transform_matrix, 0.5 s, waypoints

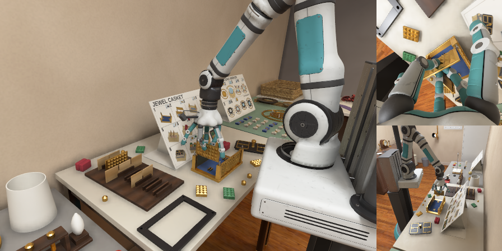R 381 -129 129, -2 7 -100, -28 -96 -6, 5, tips 0 -10 146, 89 -29 145, 7 8 146, -6 8 146, -89 -29 145. Base. Camera 144 663 518, 35 -87 -35, -92 -38 5
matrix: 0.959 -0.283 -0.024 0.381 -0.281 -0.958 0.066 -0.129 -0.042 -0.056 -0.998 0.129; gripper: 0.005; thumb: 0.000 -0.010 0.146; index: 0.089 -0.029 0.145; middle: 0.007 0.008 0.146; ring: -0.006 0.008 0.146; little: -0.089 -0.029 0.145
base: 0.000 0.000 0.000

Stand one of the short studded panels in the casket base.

matrix: 0.959 -0.283 -0.021 0.380 -0.281 -0.957 0.065 -0.129 -0.039 -0.056 -0.998 0.112; gripper: 0.000; thumb: 0.000 0.008 0.134; index: 0.090 -0.029 0.145; middle: 0.000 -0.006 0.136; ring: 0.002 -0.007 0.135; little: -0.090 -0.029 0.145
